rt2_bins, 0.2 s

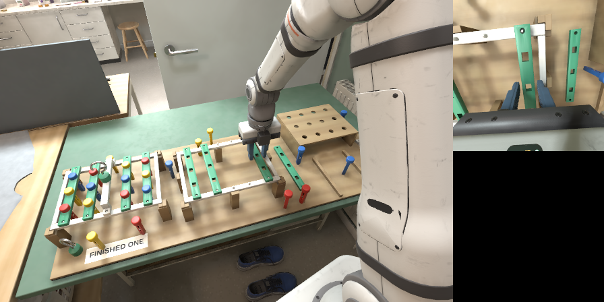R 514 -98 104, -1 1 -100, -25 -97 0, 32. Base. Camera 104 221 632, 63 -33 -70, -49 -87 -3

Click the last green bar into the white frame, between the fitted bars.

0 128 128 134 128 128 128 180 128 128 128
